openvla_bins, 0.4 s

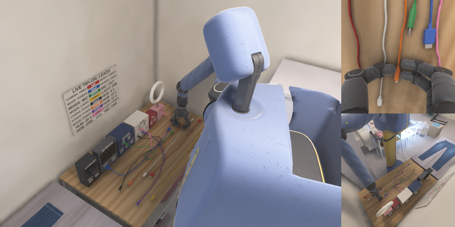R 74 98 1888, -3 78 63, -88 -31 35, 11, tips 0 -17 157, 15 17 158, -15 16 158. Base. Camera 1234, 4 -79 -61

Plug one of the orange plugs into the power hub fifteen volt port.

128 128 128 128 128 128 12 128 129 128 128 127 128 128 126 128 128 128 128
